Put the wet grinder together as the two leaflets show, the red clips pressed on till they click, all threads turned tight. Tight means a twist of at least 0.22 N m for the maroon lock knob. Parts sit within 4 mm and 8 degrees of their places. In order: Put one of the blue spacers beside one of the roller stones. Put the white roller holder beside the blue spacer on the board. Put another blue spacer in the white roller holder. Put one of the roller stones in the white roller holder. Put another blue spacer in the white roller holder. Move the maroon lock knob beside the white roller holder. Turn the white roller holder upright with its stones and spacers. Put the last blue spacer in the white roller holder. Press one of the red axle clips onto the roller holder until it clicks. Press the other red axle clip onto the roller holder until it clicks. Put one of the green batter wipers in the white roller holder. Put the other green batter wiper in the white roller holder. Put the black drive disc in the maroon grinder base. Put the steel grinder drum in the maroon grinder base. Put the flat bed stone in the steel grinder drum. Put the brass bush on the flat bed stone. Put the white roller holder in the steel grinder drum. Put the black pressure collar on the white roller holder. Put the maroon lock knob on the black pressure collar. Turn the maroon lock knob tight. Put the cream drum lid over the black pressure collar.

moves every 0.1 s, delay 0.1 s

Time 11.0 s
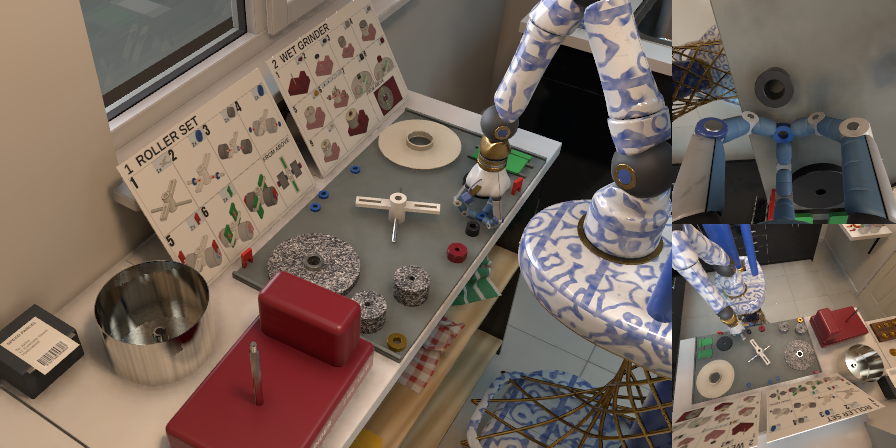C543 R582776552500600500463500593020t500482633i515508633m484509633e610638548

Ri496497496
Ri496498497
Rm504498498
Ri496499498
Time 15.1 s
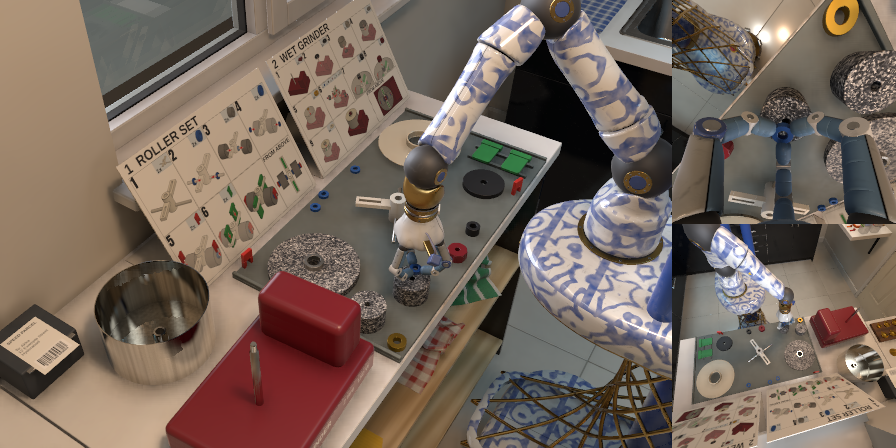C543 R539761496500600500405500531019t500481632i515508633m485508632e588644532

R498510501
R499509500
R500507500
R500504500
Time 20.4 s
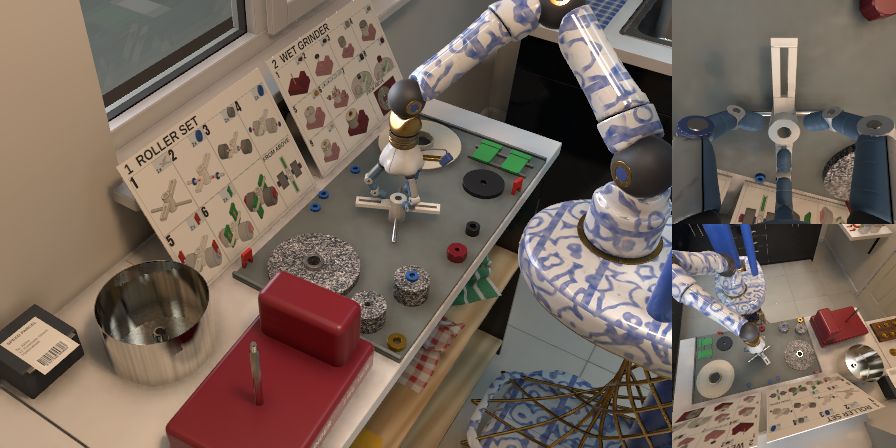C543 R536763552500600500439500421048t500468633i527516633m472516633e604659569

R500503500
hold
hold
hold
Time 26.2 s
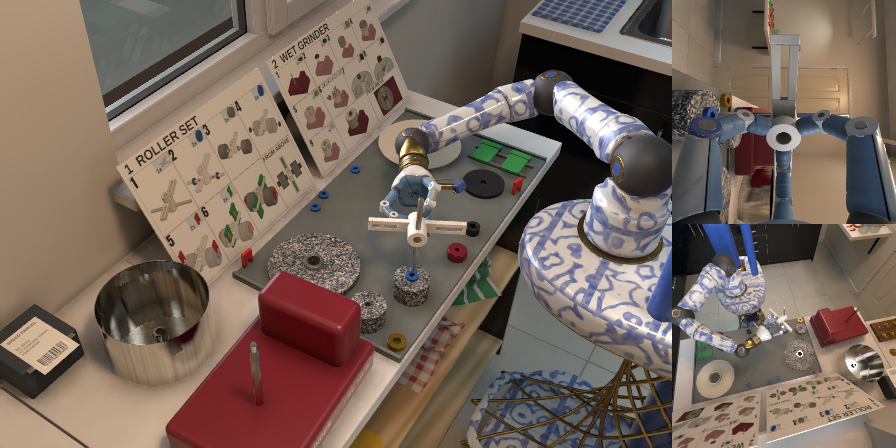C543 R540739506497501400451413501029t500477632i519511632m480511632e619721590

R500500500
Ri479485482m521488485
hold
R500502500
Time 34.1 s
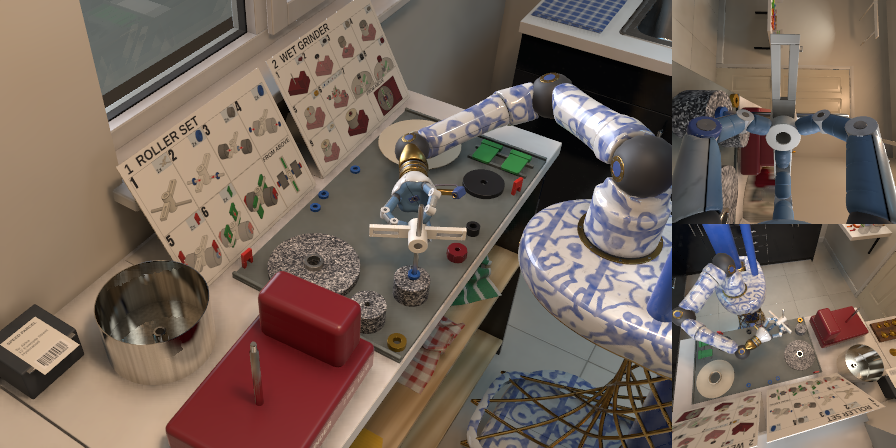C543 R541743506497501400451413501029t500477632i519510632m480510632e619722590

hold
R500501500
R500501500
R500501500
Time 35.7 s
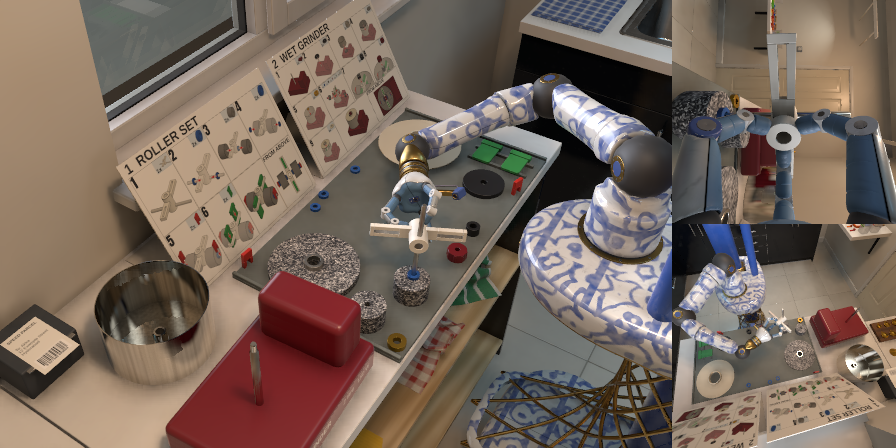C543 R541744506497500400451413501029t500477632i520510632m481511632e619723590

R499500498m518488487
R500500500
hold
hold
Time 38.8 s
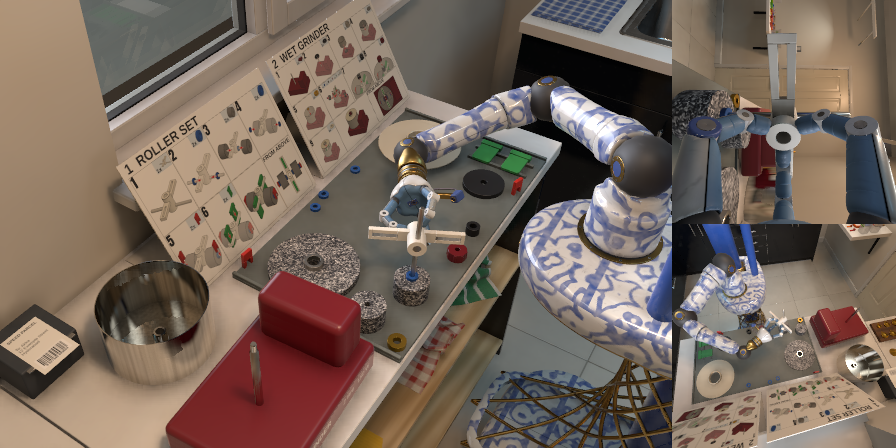C543 R540745506497499400451413502029t500477632i520510632m481510632e618724589

R500501500
R500501500
R501501500
R501501500
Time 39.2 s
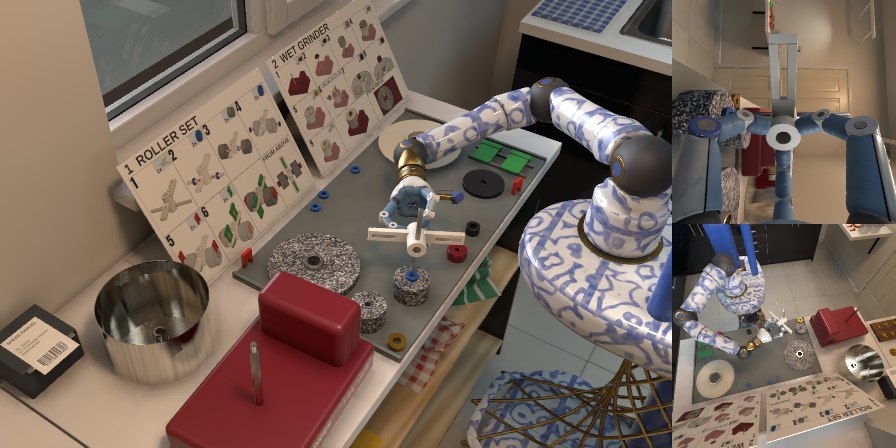C543 R540745506497499400451413503029t500477632i520510632m480510632e618725589

R500501500
R500501500
R500501500
R500501500499500501500
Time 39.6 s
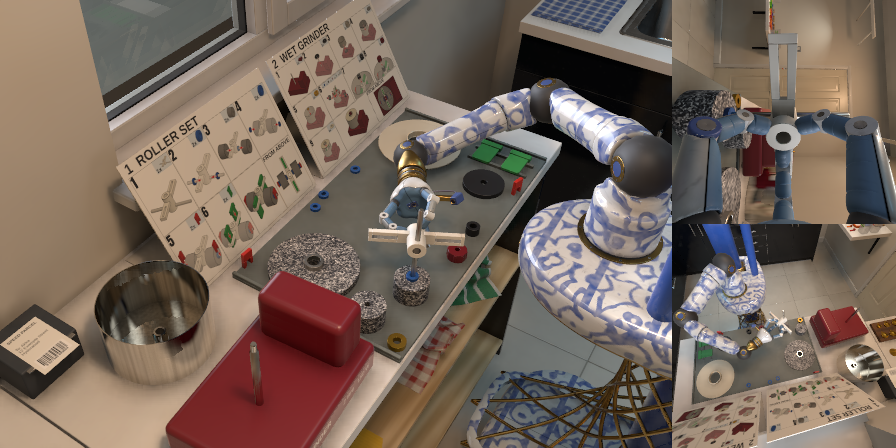C543 R540746506497499400451413503029t500477632i520510632m480510632e618725589

hold
R500501500
hold
hold
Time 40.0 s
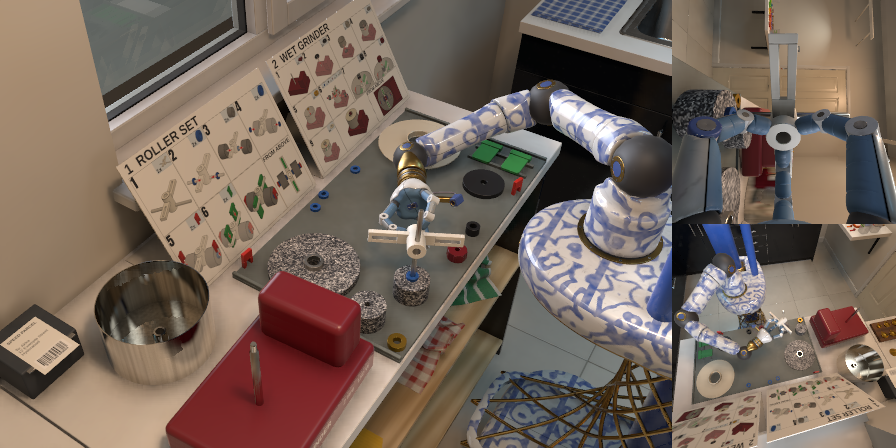C543 R540747506497498400452412504029t500477632i520510632m480510632e618726589

R500501500
hold
R500501500
R501501500
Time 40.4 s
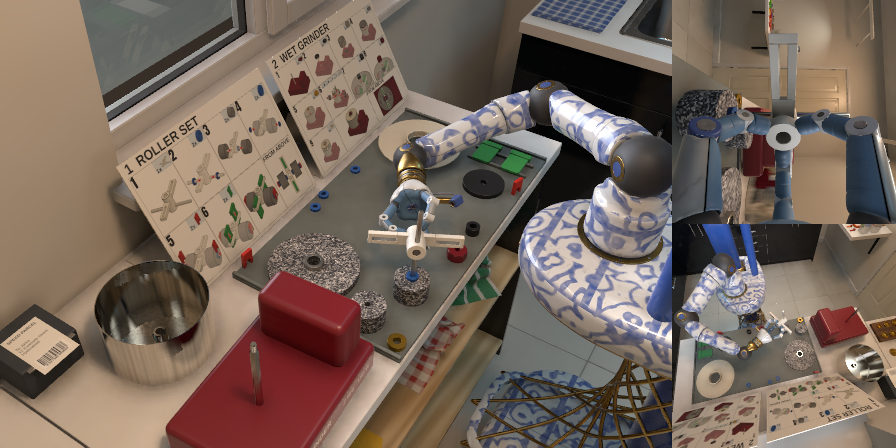C543 R540747506497498400452412503029t500477632i520510632m480510633e618726589

R501501499
R500501499
R500501500
R500501500
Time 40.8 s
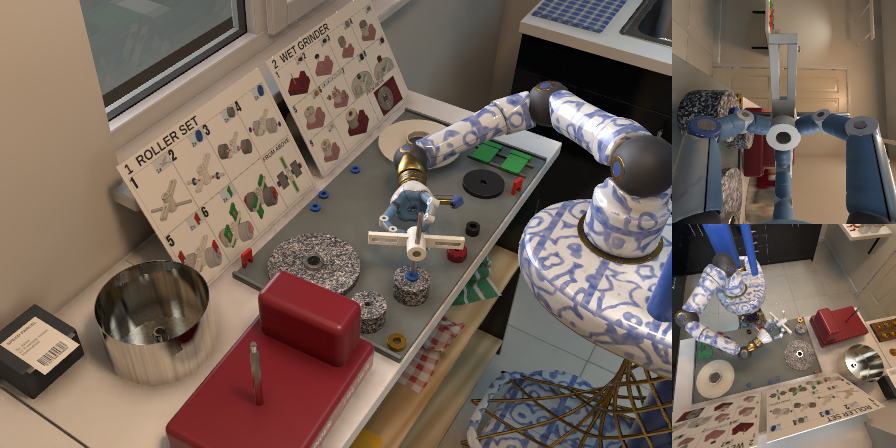C543 R540748506497498400452412503029t500477632i520510632m480510632e618727589

R500501500
R500501500
R500501500
hold
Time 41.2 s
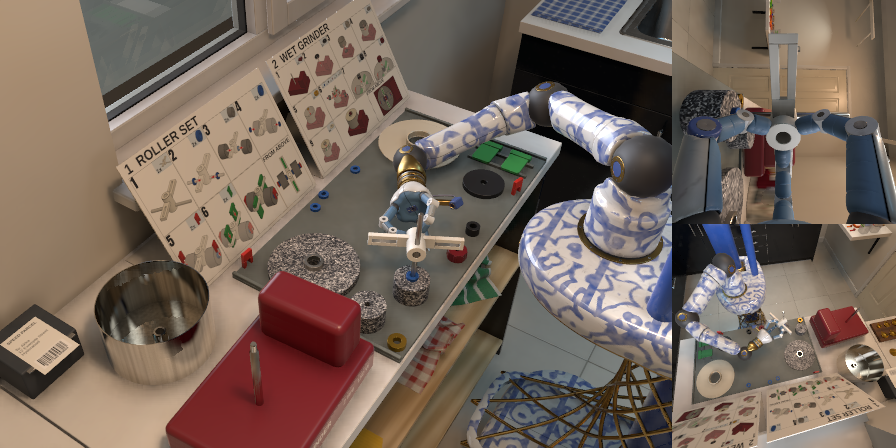C543 R540748506497498400452412503029t500477632i520510632m480510633e618727589

R500501500
hold
R500501500
R500501500
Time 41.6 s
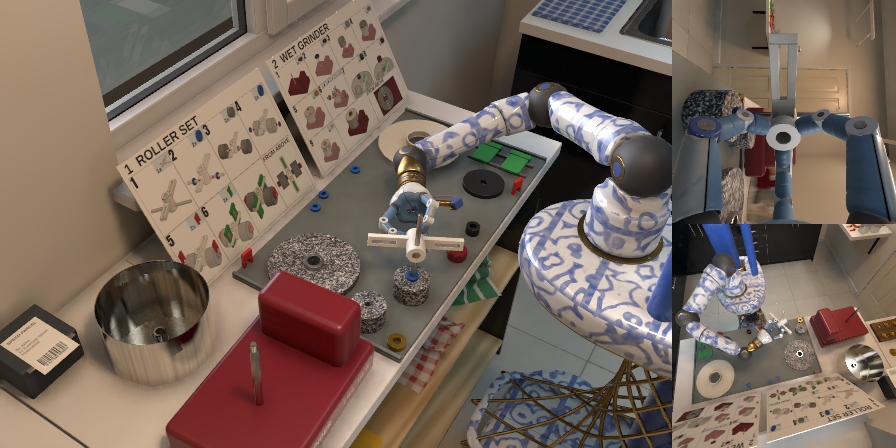C543 R540749506497498400452412503029t500477632i520510632m480510633e618727589

R501501500
R501501500
R500501500
R500501500
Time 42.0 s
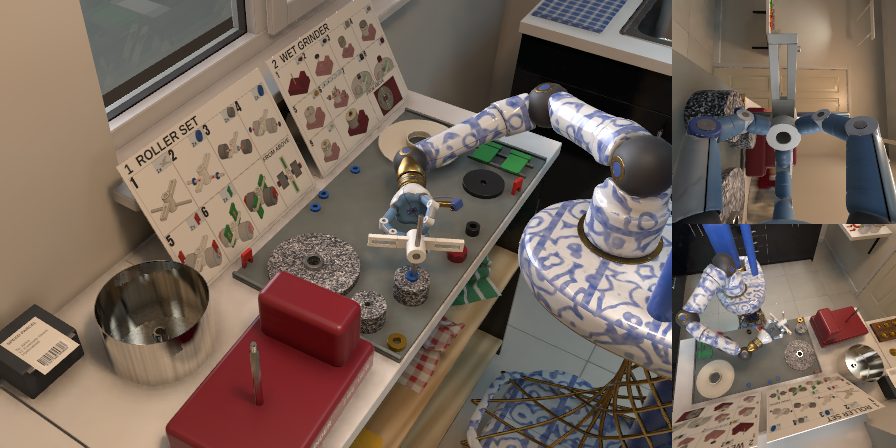C543 R540750506497498400452412504029t500477632i520510632m480510633e618728588

R500501500500501500500
R500501500
R500501500
R500501500
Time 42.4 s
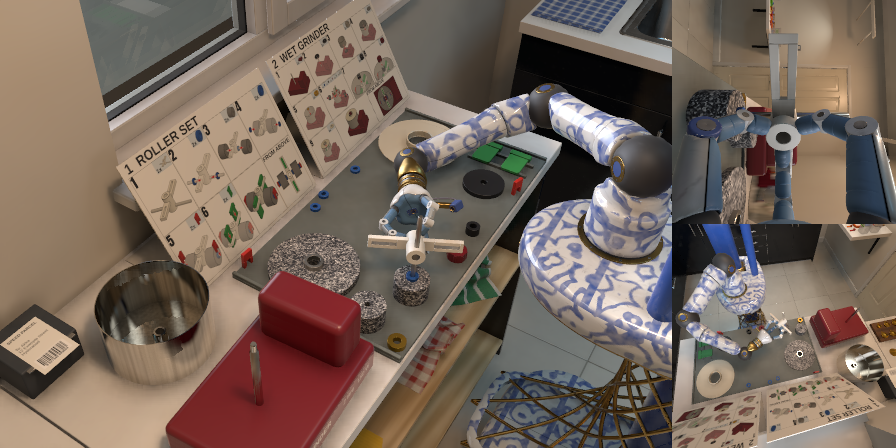C543 R540750506496498400452412504029t500477632i520510632m480510633e618728588

R500501499t500517488i479484482m517490489
R500501500
R500501500
hold
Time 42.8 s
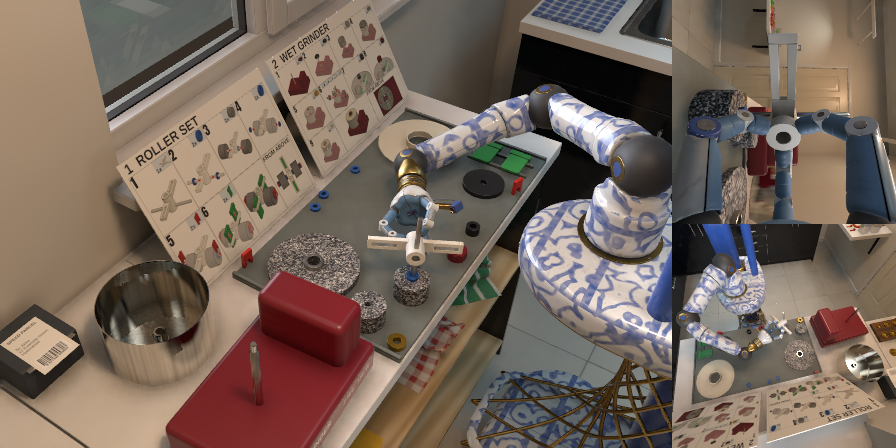C543 R540751506496498400452412504029t500477632i520510632m480510633e618728588

R500501500
R500501500
R500501500t500518487i479484481
hold
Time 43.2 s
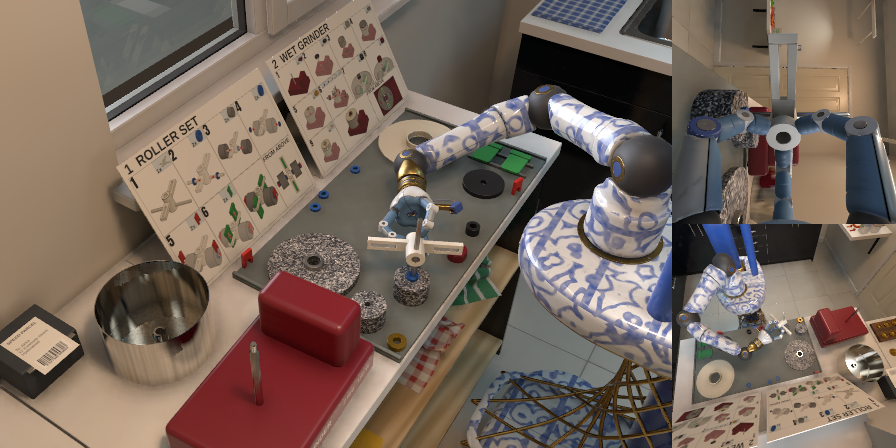C543 R540751506496498400452412504029t500477632i520510632m480510633e618728588

R500501500
hold
R501501499
R501501500
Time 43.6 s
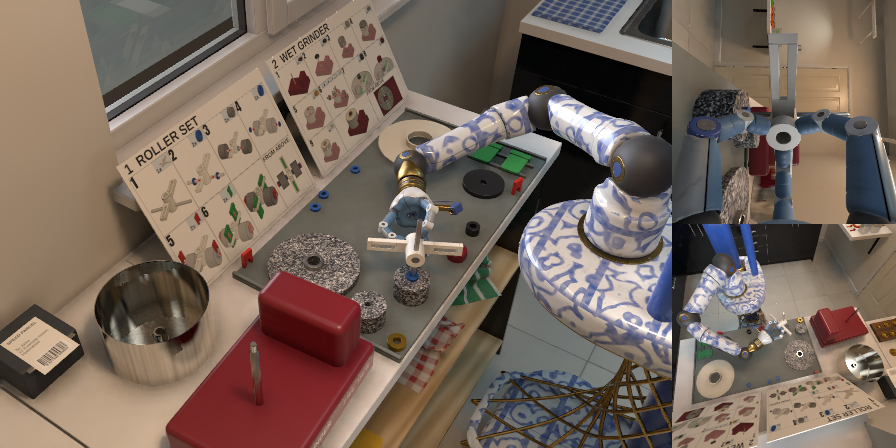C543 R540752506496498400452412504029t500477632i520510632m480510633e618729588

R500501500
R500501500
R500501500
R500501500
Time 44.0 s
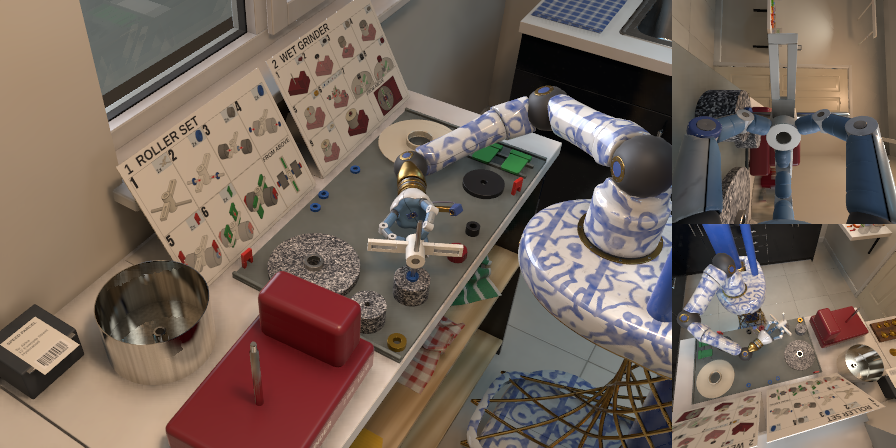C543 R540753505496498400452412504029t500477632i520510632m480510633e618729588

R500501500
R500501500
R500501500
R500501500
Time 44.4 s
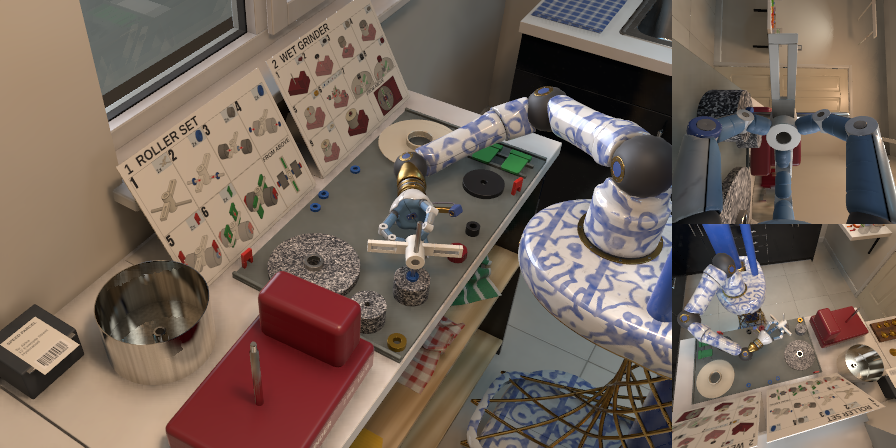C543 R540753505496498400452412504029t500477632i520510632m480510633e618729588

R500501500
R500501500501500500500
R500501500
R501501500500500499500
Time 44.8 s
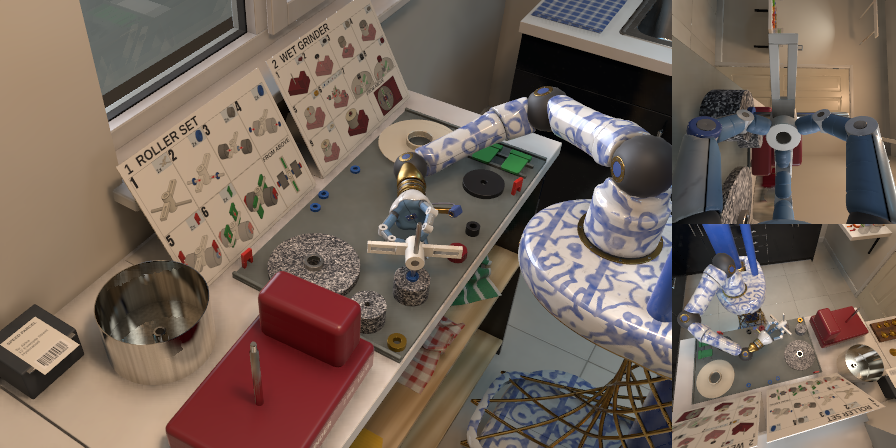C543 R540754505496499400452412503029t500477632i520510632m480510633e617729588

R501501500
R500501500
R500501500
R500501500
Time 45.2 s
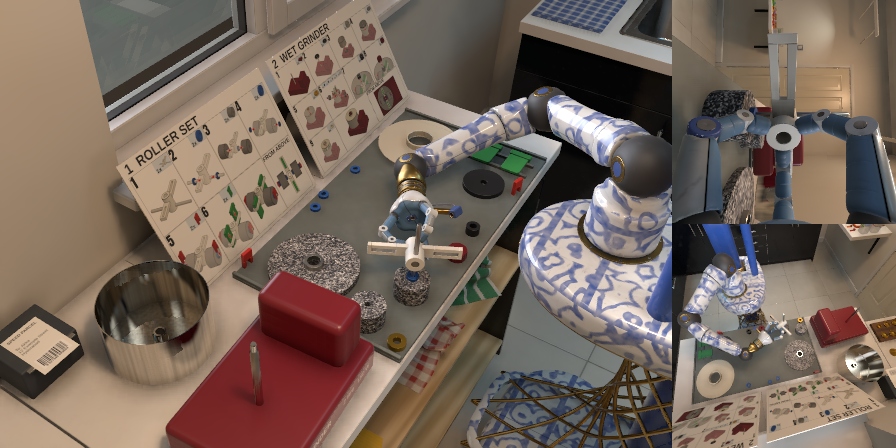C543 R540754505496499400451413503029t500477632i520510632m480510633e617729588

R500501500
R500502500i480484482
hold
hold
R500500500
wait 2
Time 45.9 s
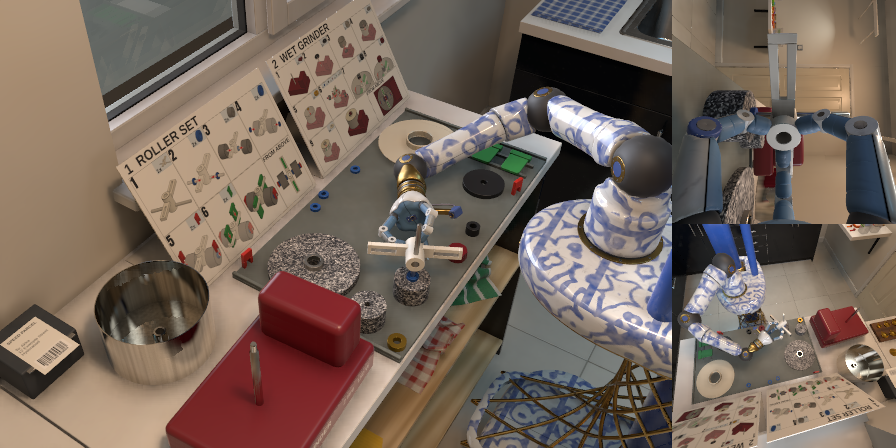C543 R540754505496498400451413503029t500477632i520510632m480510633e617730588

R500500500
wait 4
Rt500515490i483487486m513492491
Rt500506497i493494496m506497498
Rt500499500i500500501m500500501
Ri501501500m499500500
Rt500498500i501501500m499500500
Rt500498499i502501499m498501499
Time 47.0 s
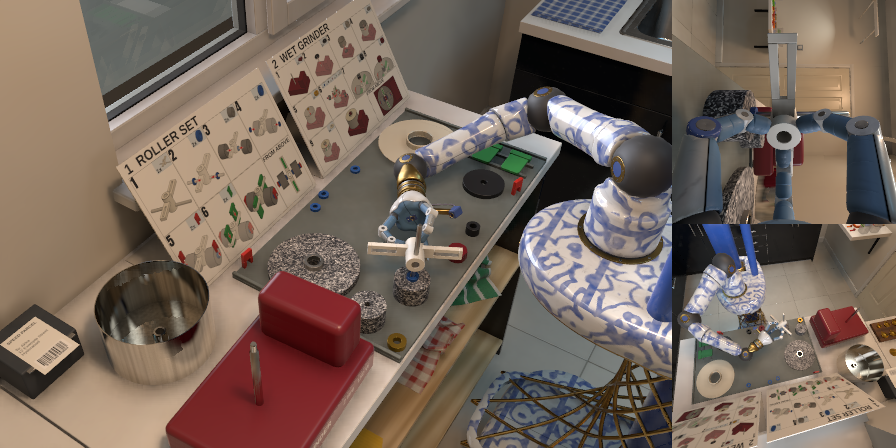C543 R540754506496498400451413503032t500476633i521511633m479511634e617730588

Rt500495499i504502499m495503499
Rt500493500i507505499m492505499
Ri505504500m494504500
Rm497502500
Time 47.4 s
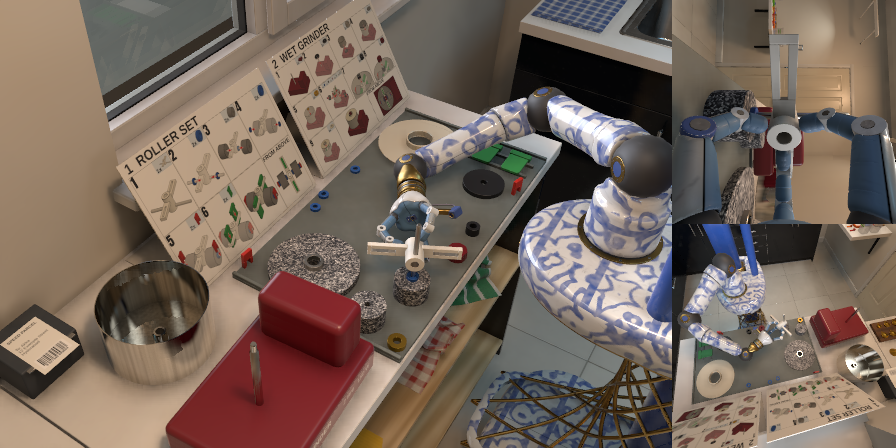C543 R540755505496498400451413503044t500470632i526514632m474515632e617730588

hold
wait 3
R501500504
R501501509
R501501515
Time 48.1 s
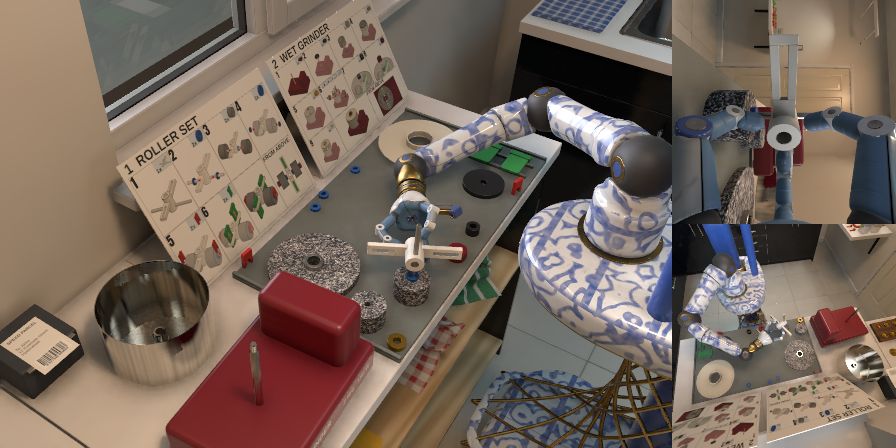C543 R540755506496498400451413503048t500468632i528516632m472516632e617729588

R501499518
R501498515
R501499510
R501500505
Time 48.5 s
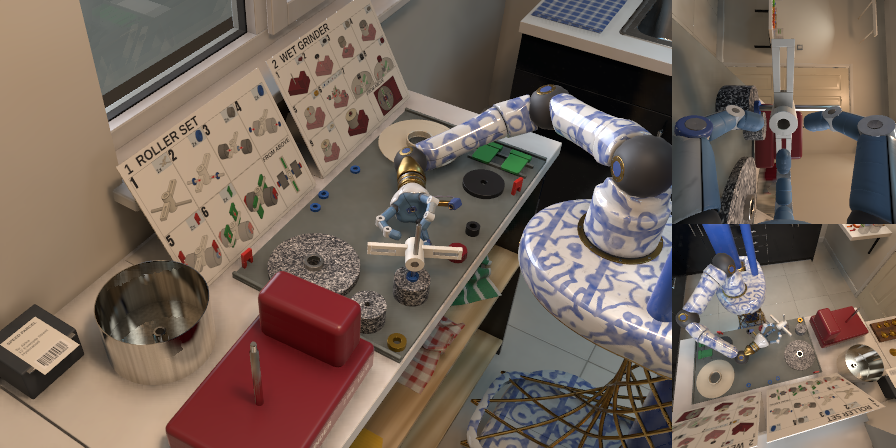C543 R540754513496498400451413503048t500468632i528516632m472516632e619728589

R500500502
hold
hold
R499498504502502498500t500503500i498499500m503499500
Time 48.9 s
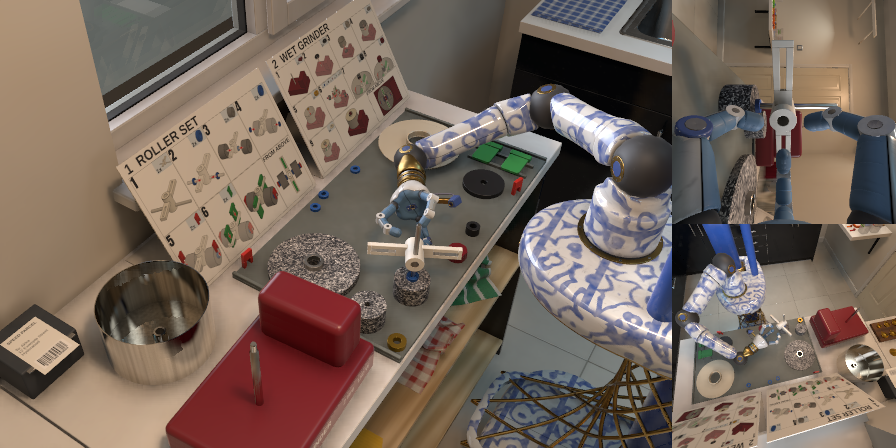C543 R540754514496498400451413503048t500468632i528516632m472516632e619728589

R497496510504505495500t500505500i496498500m505498500
R495494519508508492500
R493491526511511489500i496498500m504498500
R491490531513513486500t500502500i499500500m501500500
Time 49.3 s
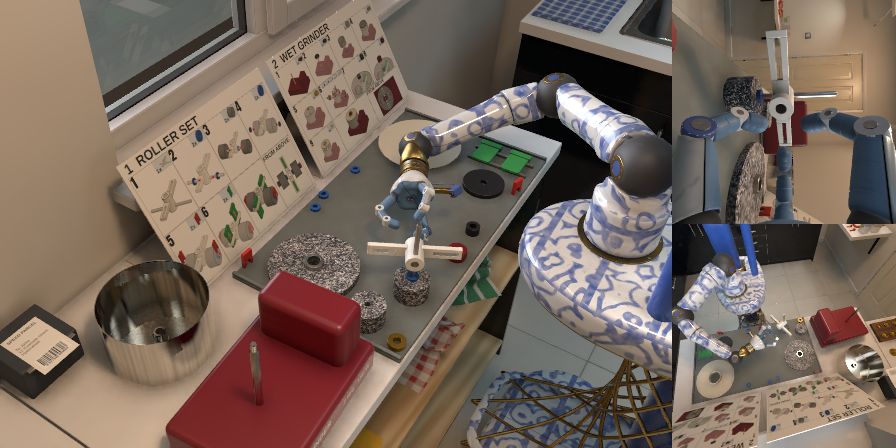C543 R538752521485510402442419500039t500472632i524514632m477514632e624718592

R490490533514514485500t500505499i496497498m504497498
R489490534514514485500t500502500i498499500m501499500
R490491533514514485500t500502499i496498498m504498498
R490493533515514485500t500505497i492496496m508495496
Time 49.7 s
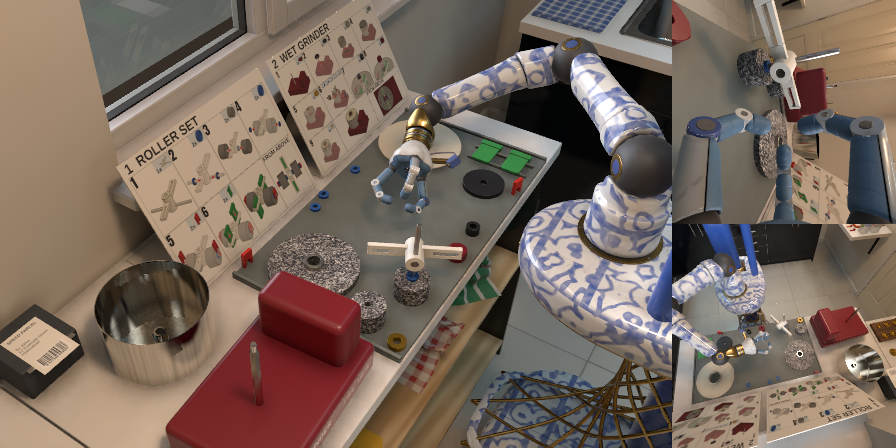C543 R533749536471535411425434499033t500475632i521512632m479512632e628697592

R489495533515514484500t500499500i499499500m501499500
R489497532515514484500t500498501i503501502m497502502
R489498532515514485500t500497502m495503503
R489499532515514485500
